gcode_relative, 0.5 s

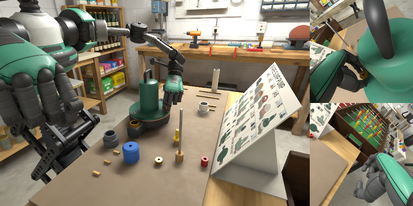R 535 -359 1124, 0 1 -100, 100 7 0, 14, tips 18 26 107, 17 68 108, 7 43 74, -10 41 66, -22 39 60. L 515 139 913, -12 -12 -99, -34 94 -7, 19, tips 13 -28 125, 24 -62 126, 6 -62 125, -10 -40 66, -22 -39 59. Base. Camera 753 -484 1254, -38 82 -43, 91 41 -3

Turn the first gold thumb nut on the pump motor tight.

T1 G91 G1 X0.0 Y0.0 Z0.0 A0.0 B0.0 C0.0 S14.3
T2 G91 G1 X-0.8 Y-0.1 Z-0.4 A0.2 B-0.1 C-36.2 S1.2
T2 M100 (thumb) 1.0 -18.1 -7.3
T2 M100 (index) -1.6 9.8 -4.4
T2 M100 (middle) 0.0 9.6 -4.3
T2 M100 (ring) 0.0 -0.3 -2.5
T2 M100 (little) -0.1 -0.6 -1.6
M100 (base) 0.1 -0.1 0.0
